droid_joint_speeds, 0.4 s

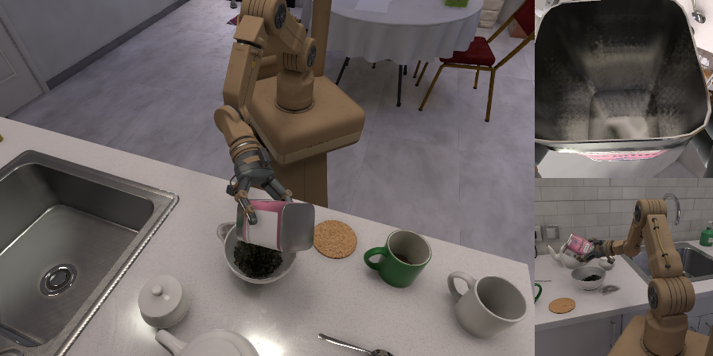R joints 51 40 104 100 64 72, 479 -259 178, 97 -5 -25, -10 84 -54, 67, tips 0 -44 122, 10 38 123, -10 38 123. Torso joints 504. Camera 787 -390 627, -64 26 -73, 40 92 -2

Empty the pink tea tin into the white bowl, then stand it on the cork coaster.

[-0.06, -0.16, -0.05, -0.20, -0.41, -0.31, 0.50, 0.000, 0.000, 0.000, 0.000, 0.000, 0.000, 0.000, 0.000, 0.000, 0.000]
